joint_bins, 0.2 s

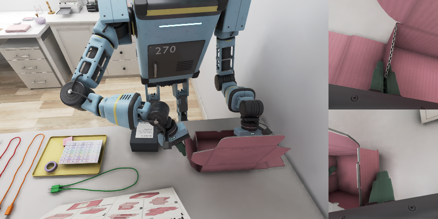R joints 71 35 -76 107 49 -59 73, 486 -56 78, 36 43 -83, 6 -90 -44, 0. L joints 27 8 -9 104 8 -79 4, 528 224 24, 56 -7 -82, -13 -99 0, 3. Torso joints 480. Base. Camera 786 -212 693, -66 15 -74, 21 98 1

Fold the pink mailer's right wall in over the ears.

130 129 129 127 135 125 125 0 128 128 128 128 128 128 128 1 128 128 128 128
